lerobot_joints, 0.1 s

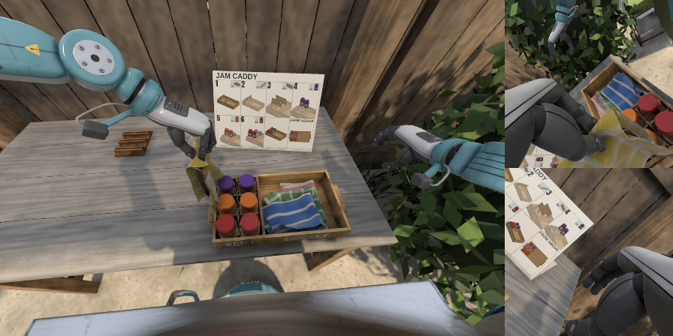R joints 88 99 -101 135 24 -38 69, 429 -387 1022, 34 1 -94, 94 1 34, 50, tips 15 14 124, 21 79 125, 4 79 125. L joints 132 38 -130 112 -37 35 131, 409 88 1083, 0 -2 -100, -3 100 -2, 0, tips 15 -34 125, 21 -49 125, 3 -49 125. Torso joints 346. Base. Camera 129 -7 1393, 60 -5 -80, -8 -100 0
{"right_j1.pos": 88.4, "right_j2.pos": 99.5, "right_j3.pos": -101.3, "right_j4.pos": 135.0, "right_j5.pos": 24.3, "right_j6.pos": -38.3, "right_j7.pos": 68.6, "right_grip.pos": 52, "right_thumb_x.pos": 15.0, "right_thumb_y.pos": 14.3, "right_thumb_z.pos": 124.1, "right_index_x.pos": 21.2, "right_index_y.pos": 78.9, "right_index_z.pos": 125.3, "right_middle_x.pos": 4.1, "right_middle_y.pos": 79.2, "right_middle_z.pos": 125.4, "left_j1.pos": 131.8, "left_j2.pos": 37.6, "left_j3.pos": -130.5, "left_j4.pos": 112.3, "left_j5.pos": -37.1, "left_j6.pos": 35.4, "left_j7.pos": 130.9, "left_grip.pos": 0, "left_thumb_x.pos": 15.1, "left_thumb_y.pos": -33.6, "left_thumb_z.pos": 125.1, "left_index_x.pos": 21.4, "left_index_y.pos": -48.9, "left_index_z.pos": 125.2, "left_middle_x.pos": 2.5, "left_middle_y.pos": -49.2, "left_middle_z.pos": 125.4, "t1.pos": 345.7, "forward.pos": 0.0, "left.pos": 0.0, "turn_left.pos": 0.0}

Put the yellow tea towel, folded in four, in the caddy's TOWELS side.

{"right_j1.pos": 88.5, "right_j2.pos": 99.4, "right_j3.pos": -101.3, "right_j4.pos": 135.2, "right_j5.pos": 24.2, "right_j6.pos": -38.7, "right_j7.pos": 68.7, "right_grip.pos": 52, "right_thumb_x.pos": 15.1, "right_thumb_y.pos": 14.0, "right_thumb_z.pos": 124.1, "right_index_x.pos": 21.2, "right_index_y.pos": 79.0, "right_index_z.pos": 125.3, "right_middle_x.pos": 4.2, "right_middle_y.pos": 79.9, "right_middle_z.pos": 125.3, "left_j1.pos": 131.8, "left_j2.pos": 37.9, "left_j3.pos": -130.5, "left_j4.pos": 112.3, "left_j5.pos": -37.1, "left_j6.pos": 35.4, "left_j7.pos": 130.7, "left_grip.pos": 0, "left_thumb_x.pos": 19.1, "left_thumb_y.pos": -71.4, "left_thumb_z.pos": 107.9, "left_index_x.pos": 17.9, "left_index_y.pos": -24.8, "left_index_z.pos": 112.2, "left_middle_x.pos": 5.3, "left_middle_y.pos": -37.2, "left_middle_z.pos": 118.3, "t1.pos": 345.7, "forward.pos": -0.9, "left.pos": -36.0, "turn_left.pos": 0.1}
